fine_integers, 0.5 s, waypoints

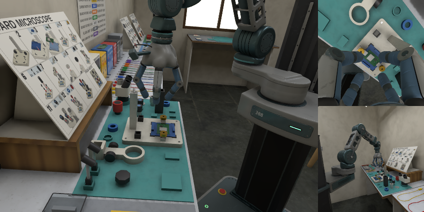R 424 -246 950, 0 -1 -100, -72 -69 1, 49, tips 0 -34 157, 34 0 157, 0 34 157, -35 0 157. Base. Camera 868 204 1215, -64 -63 -43, -72 69 7
42444,-24644,95038,28785,-12317,138,4924,0,-3402,15734,3439,0,15715,0,3422,15719,-3459,0,15691,0,0,0

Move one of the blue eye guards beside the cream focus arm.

48392,-34222,98868,30847,-4063,213,4919,0,-3474,15666,3451,0,15710,0,3478,15730,-3465,0,15684,-1,0,0
